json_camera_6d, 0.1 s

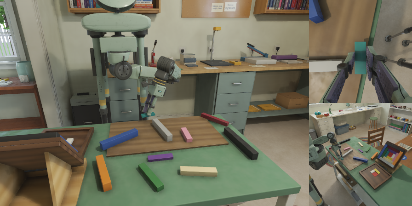R -31 40 937, -34 91 22, -35 -34 87, 24. Camera 450, -1 -93 -37
{"arm": {"position": [-0.031, 0.040, 0.937], "rotation": [-0.871, -0.221, -0.439, -0.352, -0.343, 0.871], "gripper": 0.024}}

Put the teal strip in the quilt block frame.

{"arm": {"position": [-0.031, 0.030, 0.933], "rotation": [-0.870, -0.224, -0.440, -0.351, -0.345, 0.870], "gripper": 0.018}}
